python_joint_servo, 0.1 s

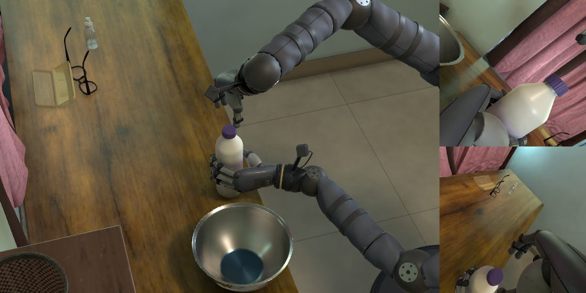R joints 124 24 -116 68 87 -107 108, 624 -269 270, 0 0 -100, 22 -98 0, 56, tips 15 11 124, 24 82 125, 6 82 125, -10 40 66, -21 40 59. L joints 53 -15 -71 62 -40 -43 173, 631 -288 113, 45 -89 0, -89 -45 0, 37, tips 16 -20 124, 21 -74 125, 4 -71 125, -12 -75 121, -28 -91 109. Torso joints 520. Camera 942 828 1419, -18 -65 -74, -96 27 -1
right.servo_j([2.170, 0.421, -2.022, 1.179, 1.524, -1.867, 1.887])
right.gripper.move(0.056)
right.move_thumb(0.015, 0.011, 0.124)
right.move_index(0.024, 0.082, 0.125)
right.move_middle(0.006, 0.082, 0.125)
right.move_ring(-0.010, 0.040, 0.066)
right.move_little(-0.021, 0.040, 0.059)
left.servo_j([0.921, -0.259, -1.241, 1.086, -0.701, -0.749, 3.019])
left.gripper.move(0.037)
left.move_thumb(0.016, -0.020, 0.124)
left.move_index(0.021, -0.074, 0.125)
left.move_middle(0.004, -0.071, 0.125)
left.move_ring(-0.012, -0.075, 0.121)
left.move_little(-0.028, -0.091, 0.109)
torso.move(0.520)

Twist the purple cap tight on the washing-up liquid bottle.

right.servo_j([2.193, 0.401, -2.016, 1.128, 1.529, -1.891, 1.840])
right.move_thumb(0.014, 0.010, 0.124)
right.move_middle(0.006, 0.083, 0.125)
left.servo_j([0.921, -0.259, -1.240, 1.086, -0.698, -0.749, 3.019])
left.gripper.move(0.023)
left.move_thumb(0.019, -0.053, 0.114)
left.move_index(0.021, -0.056, 0.122)
left.move_middle(0.005, -0.062, 0.121)
left.move_ring(-0.012, -0.072, 0.120)
